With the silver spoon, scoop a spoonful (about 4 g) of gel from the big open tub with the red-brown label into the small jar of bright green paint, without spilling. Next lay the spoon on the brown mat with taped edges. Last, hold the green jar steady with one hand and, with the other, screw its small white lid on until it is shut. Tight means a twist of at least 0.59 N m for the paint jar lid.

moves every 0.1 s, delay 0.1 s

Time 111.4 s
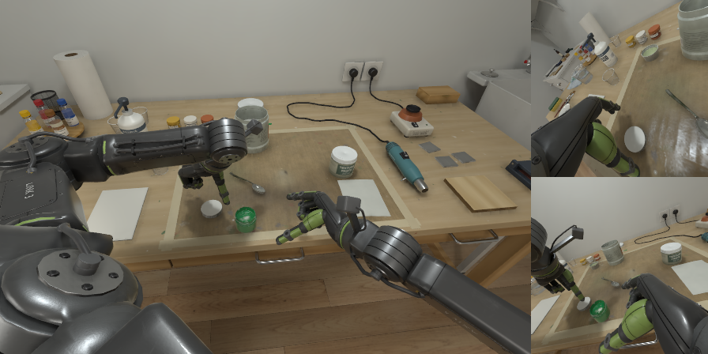C542 R511610338419555521524497597072t515488623i515605624m506543574r490540566l479539560e596587248 L463614364500600500580500440096t515512623i524395625m506394625r490460566l479461559e411567327

hold
hold
hold
hold
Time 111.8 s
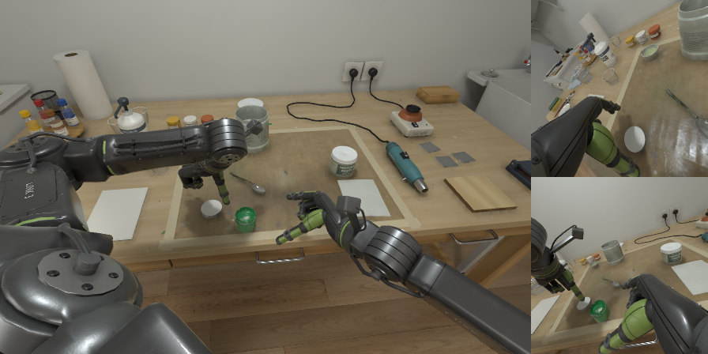C542 R511610338419555521524497597072t515488623i515605624m506543574r490540566l479539560e596587248 L463614364500600500580500440096t515512623i524395625m506394625r490460566l479461559e411567327

hold
hold
hold
hold
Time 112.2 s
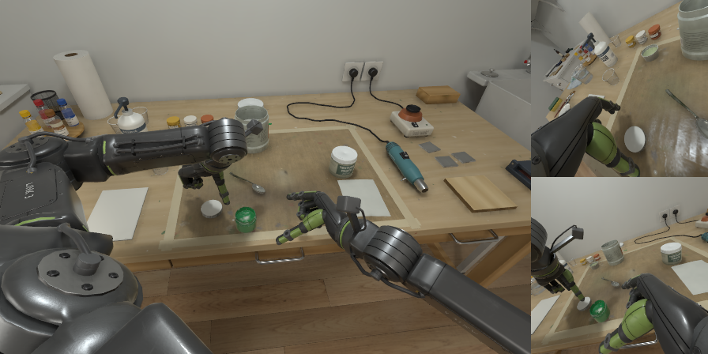C542 R511610338419555521524497597072t515488623i515605624m506543574r490540566l479539560e596587248 L463614364500600500580500440096t515512623i524395625m506394625r490460566l479461559e411567327

hold
hold
hold
hold
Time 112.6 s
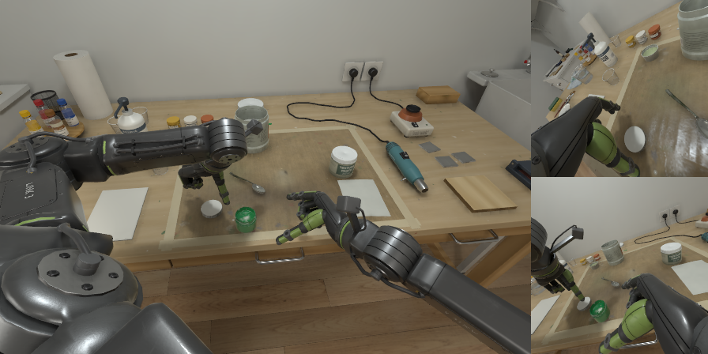C542 R511610338419555521524497597072t515488623i515605624m506543574r490540566l479539560e596587248 L463614364500600500580500440096t515512623i524395625m506394625r490460566l479461559e411567327

hold
hold
hold
hold
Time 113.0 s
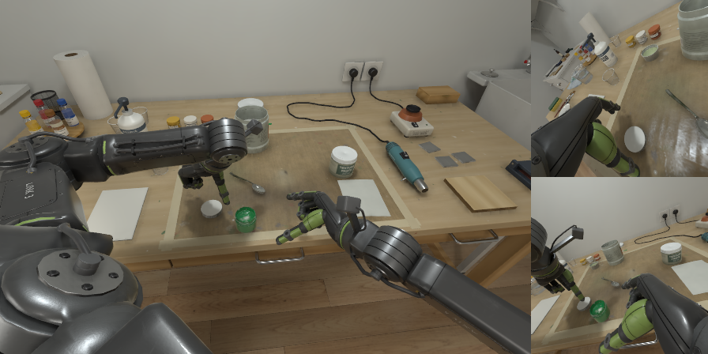C542 R511610338419555521524497597072t515488623i515605624m506543574r490540566l479539560e596587248 L463614364500600500580500440096t515512623i524395625m506394625r490460566l479461559e411567327

hold
hold
hold
hold
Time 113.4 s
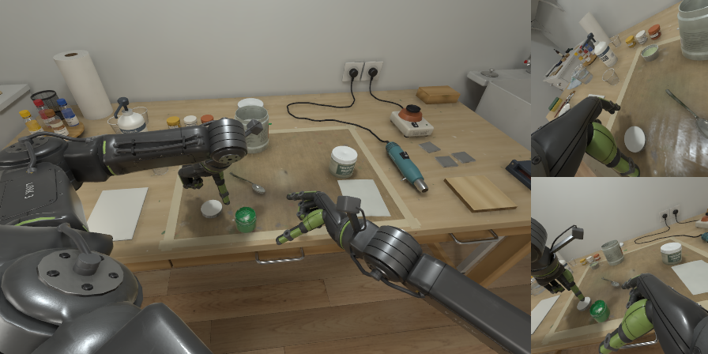C542 R511610338419555521524497597072t515488623i515605624m506543574r490540566l479539560e596587248 L463614364500600500580500440096t515512623i524395625m506394625r490460566l479461559e411567327

hold
hold
hold
hold
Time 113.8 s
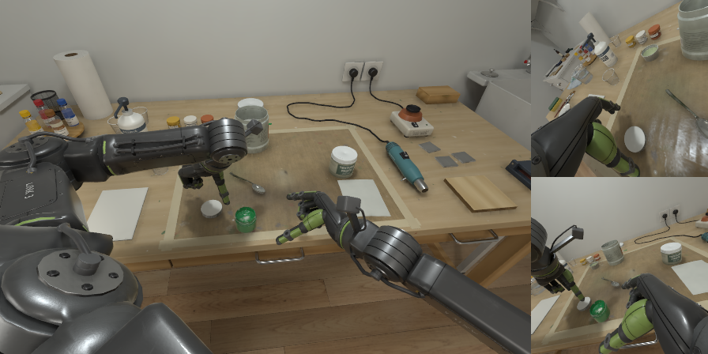C542 R511610338419555521524497597072t515488623i515605624m506543574r490540566l479539560e596587248 L463614364500600500580500440096t515512623i524395625m506394625r490460566l479461559e411567327

hold
hold
hold
hold
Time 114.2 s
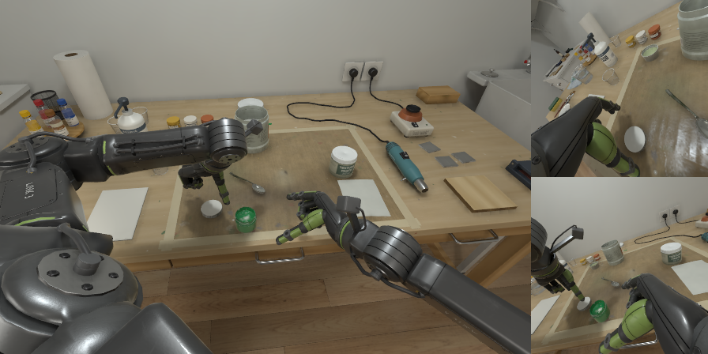C542 R511610338419555521524497597072t515488623i515605624m506543574r490540566l479539560e596587248 L463614364500600500580500440096t515512623i524395625m506394625r490460566l479461559e411567327

hold
hold
hold
hold
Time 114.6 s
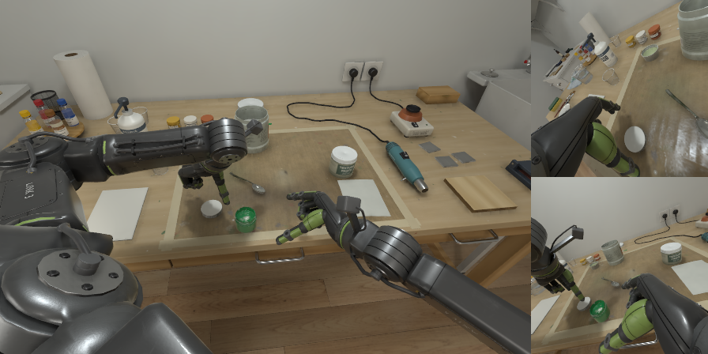C542 R511610338419555521524497597072t515488623i515605624m506543574r490540566l479539560e596587248 L463614364500600500580500440096t515512623i524395625m506394625r490460566l479461559e411567327

hold
hold
hold
hold
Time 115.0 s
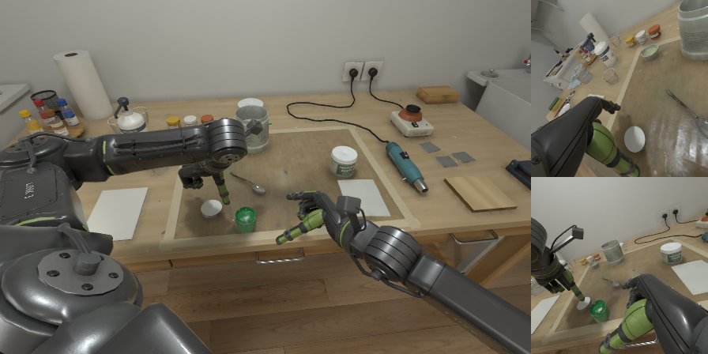C542 R511610338419555521524497597072t515488623i515605624m506543574r490540566l479539560e596587248 L463614364500600500580500440096t515512623i524395625m506394625r490460566l479461559e411567327

hold
hold
hold
hold
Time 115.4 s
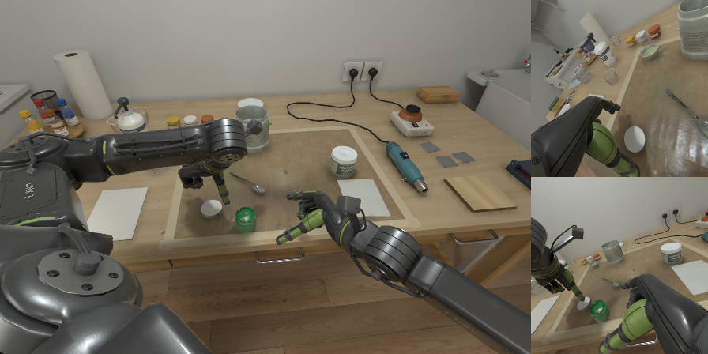C542 R511610338419555521524497597072t515488623i515605624m506543574r490540566l479539560e596587248 L463614364500600500580500440096t515512623i524395625m506394625r490460566l479461559e411567327

hold
hold
hold
hold
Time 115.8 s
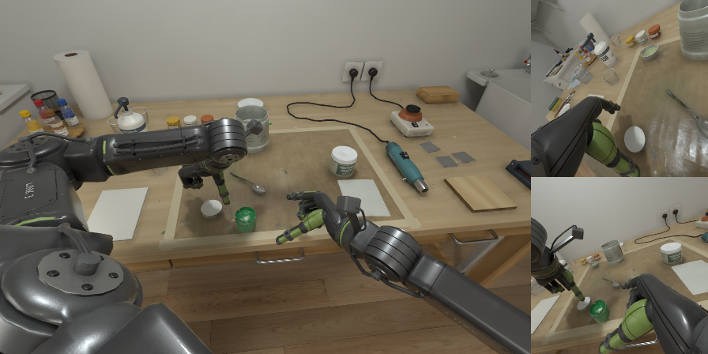C542 R511610338419555521524497597072t515488623i515605624m506543574r490540566l479539560e596587248 L463614364500600500580500440096t515512623i524395625m506394625r490460566l479461559e411567327

hold
hold
hold
hold
